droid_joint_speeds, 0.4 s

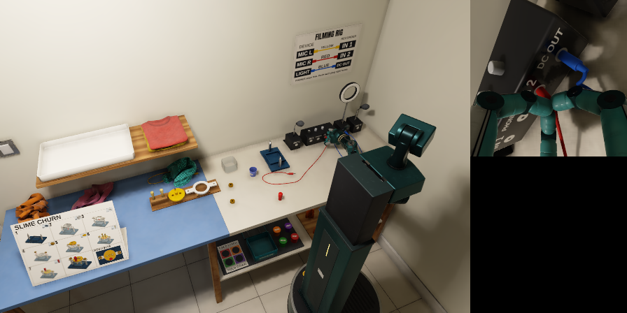R joints -66 45 50 -108 24 -71, 297 706 844, 1 74 -67, -2 -67 -74, 2, tips 0 -4 135, 10 6 138, -10 6 138. Torso joints 536. Base. Camera -824 -594 2196, 26 69 -68, 93 -37 -2

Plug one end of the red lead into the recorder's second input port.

[0.01, -0.03, 0.07, -0.06, 0.02, 0.06, 1.00, 0.000, -0.005, 0.003, 0.002, 0.000, 0.003, -0.004, 0.002, 0.004, 0.000, 0.000, 0.000, 0.000]
